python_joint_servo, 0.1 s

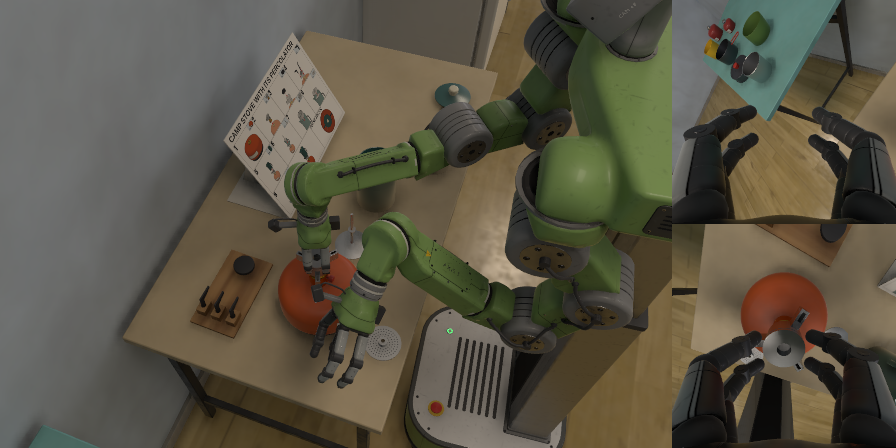R joints -36 5 78 13 39 -117 146, 483 92 227, 1 0 -100, 33 -94 0, 48, tips 18 -32 147, 18 32 146, -18 32 147, -18 -32 146. L joints -2 -40 52 115 0 -128 136, 375 367 337, 26 70 -67, 42 -70 -57, 61, tips 18 39 147, 18 -39 147, -18 -39 147, -18 39 147. Torso joints 750. Base. Camera 228 751 1382, 17 -54 -83, -97 -26 -3
right.servo_j([-0.623, 0.081, 1.365, 0.228, 0.687, -2.048, 2.545])
right.gripper.move(0.048)
right.move_thumb(0.018, -0.032, 0.147)
right.move_index(0.018, 0.032, 0.146)
right.move_middle(-0.018, 0.032, 0.147)
right.move_ring(-0.018, -0.032, 0.146)
left.servo_j([-0.027, -0.695, 0.907, 2.009, -0.005, -2.235, 2.378])
left.gripper.move(0.061)
left.move_thumb(0.018, 0.039, 0.147)
left.move_index(0.018, -0.039, 0.147)
left.move_middle(-0.018, -0.039, 0.147)
left.move_ring(-0.018, 0.039, 0.147)
torso.move(0.750)
base.move(0.000, 0.000, 0.000)

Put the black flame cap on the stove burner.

right.servo_j([-0.608, -0.029, 1.481, 0.309, 0.701, -2.059, 2.503])
right.gripper.move(0.052)
right.move_thumb(0.018, -0.034, 0.147)
right.move_index(0.018, 0.034, 0.147)
right.move_middle(-0.018, 0.034, 0.147)
right.move_ring(-0.018, -0.034, 0.147)
left.servo_j([-0.029, -0.696, 0.912, 2.012, -0.002, -2.243, 2.380])
left.gripper.move(0.062)
left.move_thumb(0.018, 0.038, 0.147)
left.move_index(0.018, -0.039, 0.146)
left.move_middle(-0.018, -0.039, 0.146)
left.move_ring(-0.018, 0.038, 0.146)
torso.move(0.749)
